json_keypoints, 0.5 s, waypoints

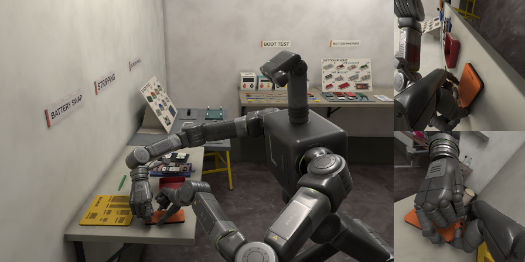R 555 11 9, -15 20 -97, 6 98 20, 14, tips 17 27 105, 17 67 107, 7 43 74, -10 40 66, -21 39 60. L 524 -1 15, 67 -5 -74, 6 100 -2, 41, tips 15 -9 124, 16 -84 126, 6 -45 63, -10 -42 56, -22 -42 51. Base. Camera 513 901 678, -13 -92 -37, -99 14 -1
{"right": {"points": [572.2, -13.0, 125.0, 553.6, -5.2, 5.5, 555.7, 27.7, 12.1], "thumb": [17.3, 26.7, 105.4], "index": [17.5, 67.4, 107.5], "middle": [6.5, 43.4, 74.2], "ring": [-9.8, 40.2, 66.3], "little": [-21.4, 38.9, 59.7]}, "left": {"points": [443.7, 5.0, 104.2, 525.5, 29.6, 14.5, 522.1, -31.1, 15.4], "thumb": [15.1, -8.7, 124.4], "index": [15.8, -83.9, 125.5], "middle": [6.2, -45.1, 62.9], "ring": [-10.3, -42.1, 56.3], "little": [-21.8, -41.7, 51.4]}, "base": [0.0, 0.0, 0.000]}

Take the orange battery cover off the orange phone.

{"right": {"points": [569.8, -14.4, 109.8, 549.3, -6.9, -9.9, 551.4, 31.5, -1.3], "thumb": [14.3, 21.7, 111.2], "index": [16.7, 67.1, 107.4], "middle": [6.5, 43.4, 74.3], "ring": [-9.8, 40.2, 66.4], "little": [-21.2, 38.9, 59.8]}, "left": {"points": [442.7, 6.0, 107.0, 525.0, 17.2, 18.7, 523.1, -17.9, 19.5], "thumb": [16.3, -26.1, 123.2], "index": [16.4, -67.3, 124.2], "middle": [6.2, -44.1, 64.8], "ring": [-10.3, -41.7, 57.6], "little": [-22.1, -40.8, 51.7]}, "base": [-0.1, 0.0, 0.000]}
